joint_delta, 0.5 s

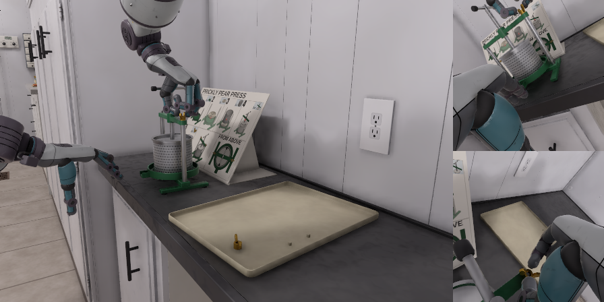R joints 122 16 -120 107 -105 93 -28, 640 -13 210, -1 0 -100, 51 -86 -1, 7, tips 24 38 133, 26 76 135, 9 54 93. L joints 16 18 -62 125 -55 -98 75, 405 0 36, 34 16 -93, -84 -39 -38, 119, tips 21 14 152, 30 -130 154, 6 -130 154. Torso joints 499. Camera 315 -884 338, 46 86 -23, 88 -47 0

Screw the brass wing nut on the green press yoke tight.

R487489509472536526549498t500502500i500501500m500500500 Lt500500500i500500500m500500500
